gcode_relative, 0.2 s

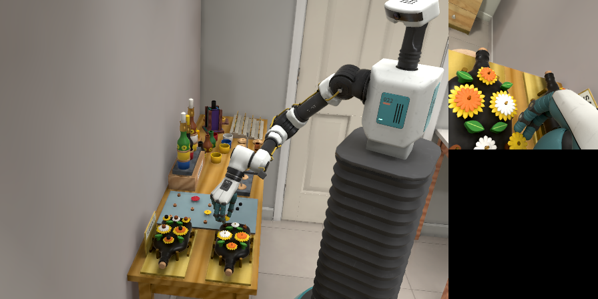R 397 -418 96, 0 0 -100, 100 -5 0, 24, tips 15 27 124, 23 67 125, 6 65 125, -10 43 56, -22 41 51. Base. Camera 1440 234 977, -75 -48 -45, -55 83 4

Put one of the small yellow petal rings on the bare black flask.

G91 G1 X0.2 Y0.7 Z-5.5 A0.0 B0.0 C0.0 S9.4
